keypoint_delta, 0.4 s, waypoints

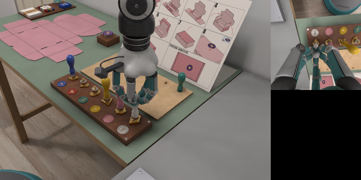R 4 423 523, -1 100 1, 22 -1 97, 16, tips 0 -16 145, 15 -5 146, 9 13 145, -10 13 146, -16 -4 145. Camera 527, 1 61 79, 100 -1 0

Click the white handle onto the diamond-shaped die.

R500503501500499494501499503t500498500i501500500m501502500r499502500l499500500
